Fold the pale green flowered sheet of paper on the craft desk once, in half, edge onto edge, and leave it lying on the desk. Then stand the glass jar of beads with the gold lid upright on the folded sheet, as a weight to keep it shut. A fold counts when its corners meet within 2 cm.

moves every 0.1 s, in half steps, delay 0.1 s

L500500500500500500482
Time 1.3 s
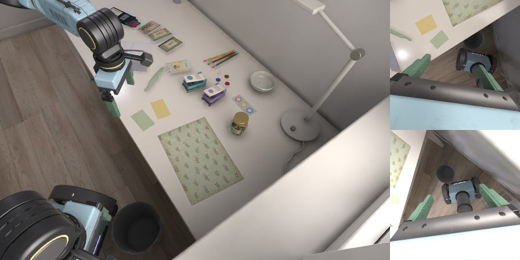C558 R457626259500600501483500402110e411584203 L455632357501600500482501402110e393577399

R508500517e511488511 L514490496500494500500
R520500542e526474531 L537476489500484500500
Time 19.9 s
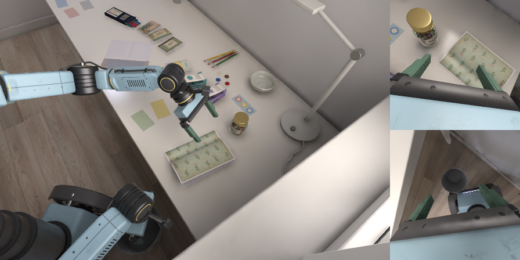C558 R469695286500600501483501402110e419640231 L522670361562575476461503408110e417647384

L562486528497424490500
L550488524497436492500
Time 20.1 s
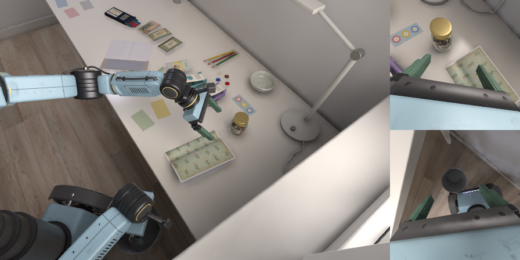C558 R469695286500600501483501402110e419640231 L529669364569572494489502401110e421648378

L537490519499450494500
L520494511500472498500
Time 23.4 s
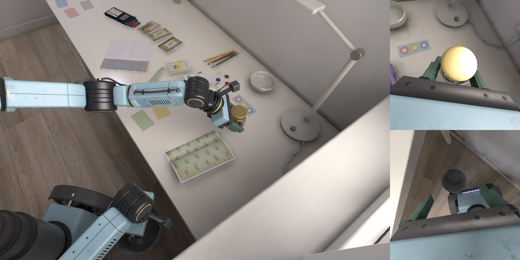C558 R469695286499600501483501402110e419640231 L542664359572570498497500400061e431644368

L427502421498546500500e451528543
L427504421500548500500
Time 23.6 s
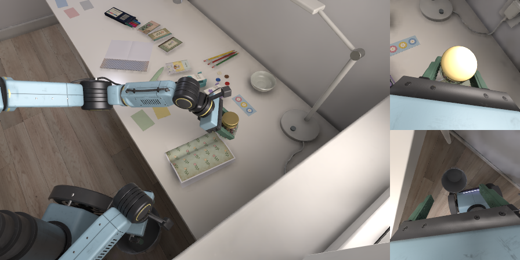C558 R469695286499600501483501402110e419640231 L534664351570570486481500402061e425647372

L427506421498546500500
L429516425498544500500
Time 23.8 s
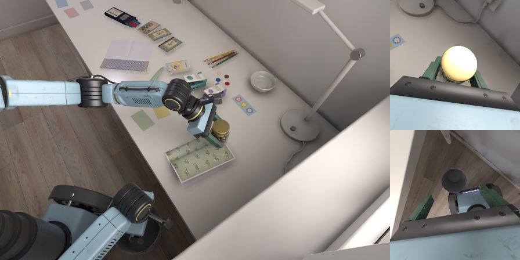C558 R469695286499600501483501402110e419640231 L526664342567570474464500407061e421649376

L444540443498534500500
L463562463500524500500
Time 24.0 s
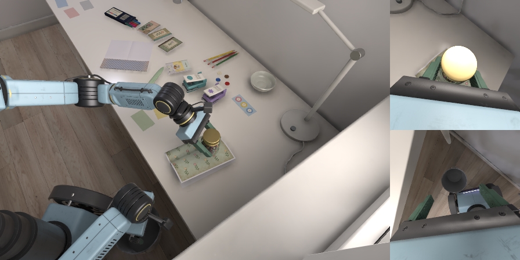C558 R469695286499600501483501402110e419640231 L520668336563570465452500412061e418651378

L481570480500512500500
L493562493
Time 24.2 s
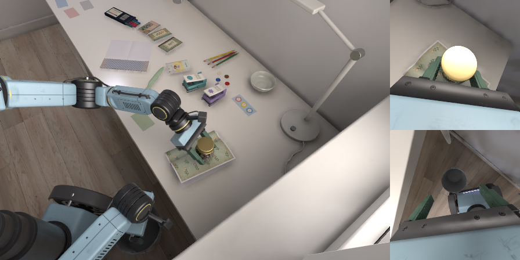C558 R469695286499600501483501402110e419640231 L518676333561570462447500415061e415654377

L498546498
L500530500
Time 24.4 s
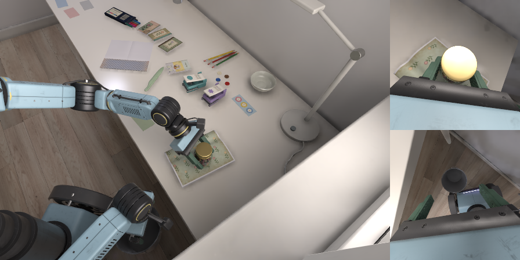C558 R469695286499600501483501402110e419640231 L518681333561570462447500415061e414656376

L500514500
hold
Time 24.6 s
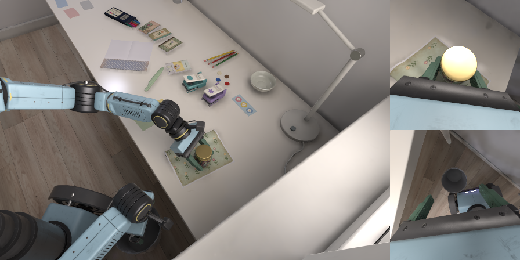C558 R469695286500600501483501402110e419640231 L518682333561569462447500415061e414656376

hold
L500500500500500500500
hold
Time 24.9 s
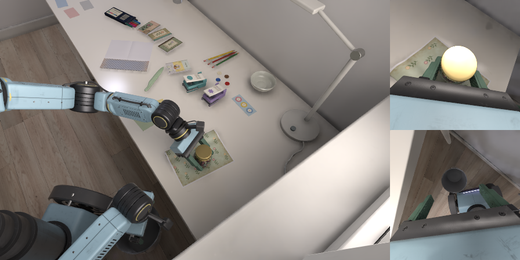C558 R469695286499600501483501402110e419640231 L518682333561569462447500415061e414656376

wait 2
L500500500500500500531
hold
